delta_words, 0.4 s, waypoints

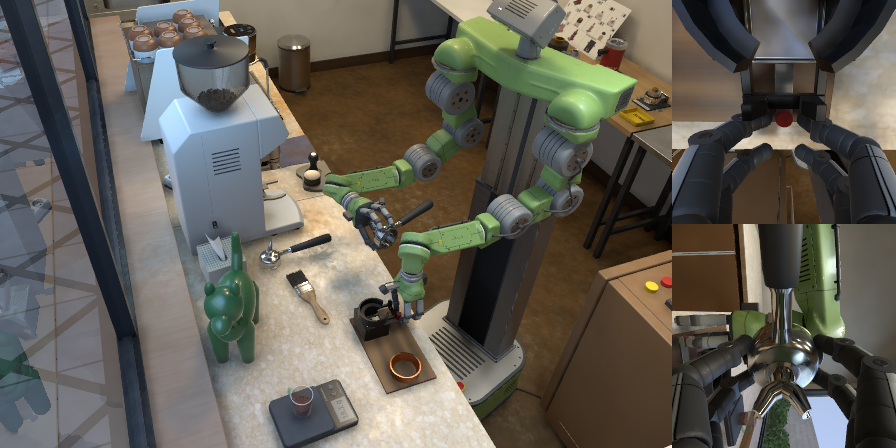R 159 1105 1228, 52 0 -85, 0 -100 0, 54, tips 20 -36 146, 18 34 146, -18 33 146, -18 -36 146. L 227 1288 1104, 0 100 0, -33 0 94, 23, tips 18 19 147, 18 -19 147, -18 -19 147, -18 19 147. Base. Camera 1321, 1 66 75, 100 -2 0

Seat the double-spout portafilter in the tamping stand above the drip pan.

R left 1 up 1 tipaway 0 close 15t499532489i502455480m502456481r502544482 L right 3 up 67 away 3 open 40t500523500i500477500m500476500r500523500 B500500500
